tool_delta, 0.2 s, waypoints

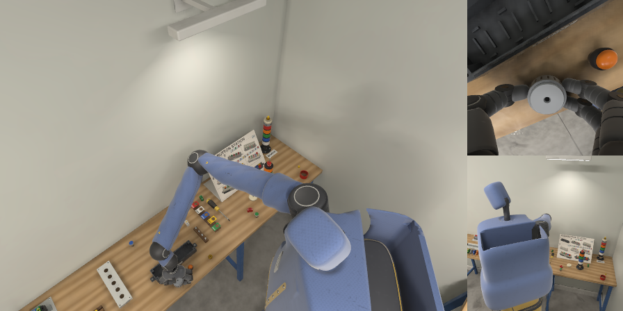R -313 1574 519, -1 100 -1, 98 1 18, 48, tips 0 -35 162, 15 35 166, -15 36 165. Base. Camera 2386, -1 75 66, 100 1 0

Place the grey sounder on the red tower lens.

R505508473500500500485t500502499i500498499m500498499 B500500500
